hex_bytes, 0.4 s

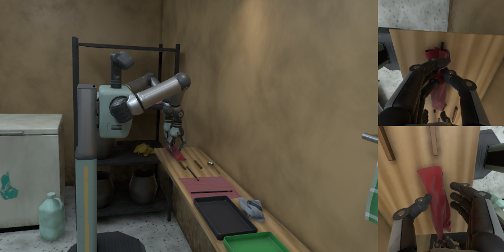R -47 623 1997, 0 100 0, -96 0 -27, 37, tips 0 -28 145, 23 27 147, 0 27 147, -23 27 147. L -85 627 2160, 14 99 4, 95 -15 27, 0, tips 0 7 146, 23 3 144, 0 -10 149, -23 2 145. Base. Camera 691, 1 23 97, 100 -6 0

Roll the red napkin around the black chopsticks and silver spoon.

8E18AC7A0800800800A758007E480180082D80180082780080082D801800800800800800800FFF800800800800800800800800800800800800800800800
